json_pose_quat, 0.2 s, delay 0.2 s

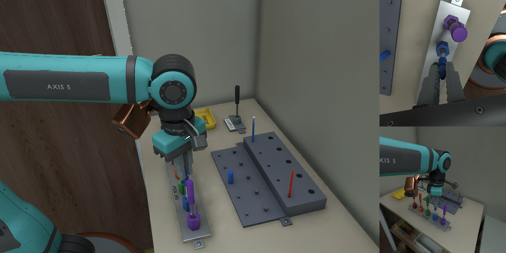R 422 -57 132, 1 0 -100, -86 -50 -1, 11. Camera 363 -569 597, 13 82 -56, 97 -21 -8
{"arm": {"position": [0.422, -0.057, 0.132], "rotation": [0.004, -0.867, 0.499, -0.002], "gripper": 0.011}}

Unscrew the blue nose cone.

{"arm": {"position": [0.423, -0.056, 0.132], "rotation": [0.002, -0.981, 0.192, 0.000], "gripper": 0.019}}
